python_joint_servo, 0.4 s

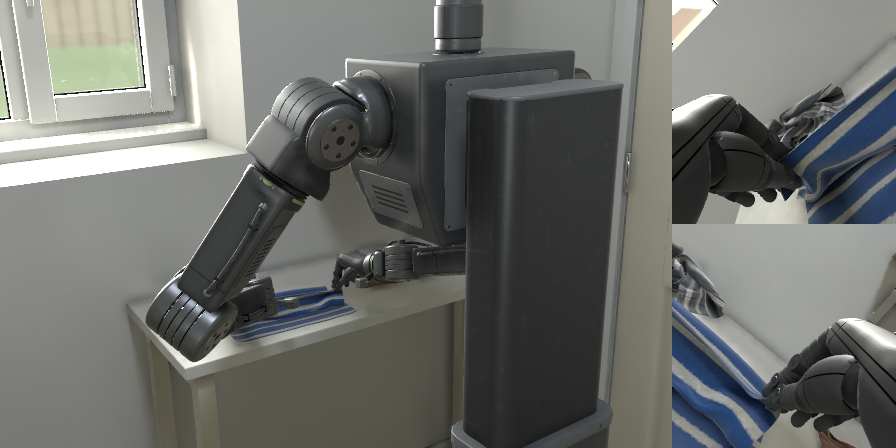R joints 9 24 -44 93 -42 -34 77, 535 -99 848, 54 12 -83, 83 7 55, 0, tips 13 39 105, 19 44 106, 3 42 106, -11 38 102, -23 39 91. L joints 16 35 -54 94 -41 -37 86, 538 138 848, 54 -8 -84, -83 12 -55, 0, tips 11 -38 105, 19 -43 106, 2 -40 106, -10 -38 102, -24 -40 92. Torso joints 823. Base. Camera -701 672 1420, 81 -51 -29, -54 -84 -3
right.servo_j([0.158, 0.427, -0.769, 1.627, -0.733, -0.601, 1.351])
right.gripper.move(0.000)
right.move_thumb(0.013, 0.039, 0.105)
right.move_index(0.019, 0.044, 0.106)
right.move_middle(0.003, 0.042, 0.106)
right.move_ring(-0.011, 0.038, 0.102)
right.move_little(-0.023, 0.039, 0.091)
left.servo_j([0.277, 0.610, -0.947, 1.646, -0.715, -0.648, 1.497])
left.gripper.move(0.000)
left.move_thumb(0.011, -0.038, 0.105)
left.move_index(0.019, -0.043, 0.106)
left.move_middle(0.002, -0.040, 0.106)
left.move_ring(-0.010, -0.038, 0.102)
left.move_little(-0.024, -0.040, 0.092)
torso.move(0.823)
base.move(0.000, 0.000, 0.000)

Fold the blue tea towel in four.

right.servo_j([0.147, 0.440, -0.799, 1.658, -0.650, -0.673, 1.287])
right.move_thumb(0.015, 0.064, 0.094)
right.move_index(0.016, 0.030, 0.100)
right.move_middle(0.004, 0.036, 0.102)
left.servo_j([0.273, 0.631, -0.974, 1.672, -0.622, -0.679, 1.444])
left.move_thumb(0.016, -0.062, 0.095)
left.move_index(0.016, -0.029, 0.100)
left.move_middle(0.004, -0.032, 0.102)
